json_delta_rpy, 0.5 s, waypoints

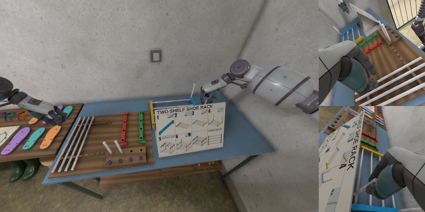R 669 -371 217, 0 1 -100, 27 96 1, 0, tips 22 44 153, 24 71 155, 9 55 79. L 618 510 204, 0 0 -100, 0 100 0, 12, tips 21 -42 153, 29 -74 155, 6 -74 154. Base. Head -7 43. Camera 174 -10 690, 72 -9 -69, -12 -99 0

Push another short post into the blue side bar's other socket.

{"right": {"position": {"x": -3.0, "y": -37.1, "z": -21.8}, "rotation": {"roll": -0.4, "pitch": 0.6, "yaw": 1.0}, "thumb": {"thumb_x": 2.0, "thumb_y": 10.0, "thumb_z": -3.0}, "index": {"index_x": 0.9, "index_y": -9.3, "index_z": -2.9}, "middle": {"middle_x": 0.0, "middle_y": 1.0, "middle_z": 0.0}}, "left": {"position": {"x": -0.1, "y": 0.1, "z": -0.8}, "rotation": {"roll": 0.0, "pitch": 0.1, "yaw": 0.0}, "thumb": {"thumb_x": 0.4, "thumb_y": -0.7, "thumb_z": -0.6}, "index": {"index_x": 0.0, "index_y": 0.1, "index_z": 0.0}, "middle": {"middle_x": 0.1, "middle_y": 0.4, "middle_z": -0.6}}}
